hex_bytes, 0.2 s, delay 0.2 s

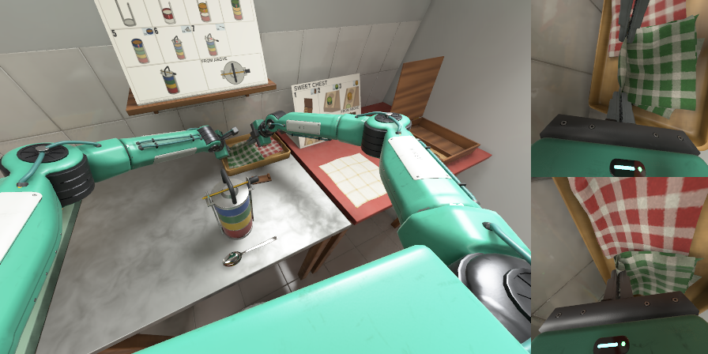R -76 513 713, -58 73 36, 34 62 -71, 3. L -179 516 661, 12 73 67, 32 61 -72, 2. Base. Camera 575, 0 73 68, 100 0 0

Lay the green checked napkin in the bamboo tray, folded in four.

84D7988D07B481081BCE47AA7888D37C37F07F1CE3800800800
